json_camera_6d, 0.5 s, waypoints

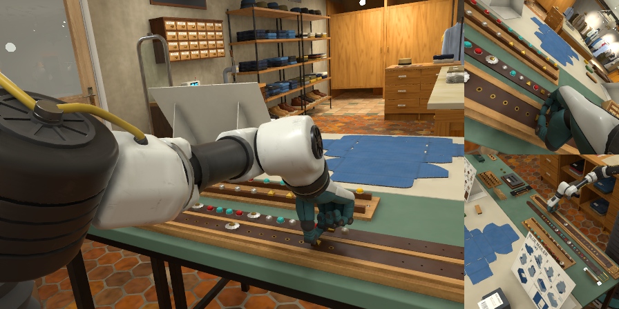R 146 147 601, 10 96 26, 60 -27 76, 0, tips 17 39 105, 19 54 107, 6 44 71, -10 41 64, -21 39 58. Base. Camera 343, -10 -96 -27
{"arm": {"position": [0.146, 0.147, 0.601], "rotation": [-0.797, -0.085, 0.599, 0.597, -0.267, 0.757], "gripper": 0.000, "thumb": [0.017, 0.039, 0.105], "index": [0.019, 0.054, 0.107], "middle": [0.006, 0.044, 0.071], "ring": [-0.010, 0.041, 0.064], "little": [-0.021, 0.039, 0.058]}, "base": [0.000, 0.000, 0.000]}

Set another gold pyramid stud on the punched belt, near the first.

{"arm": {"position": [0.183, 0.101, 0.671], "rotation": [-0.796, -0.085, 0.599, 0.597, -0.270, 0.756], "gripper": 0.009, "thumb": [0.017, 0.031, 0.107], "index": [0.017, 0.064, 0.107], "middle": [0.006, 0.044, 0.072], "ring": [-0.010, 0.041, 0.065], "little": [-0.021, 0.039, 0.058]}, "base": [0.000, 0.001, -0.001]}
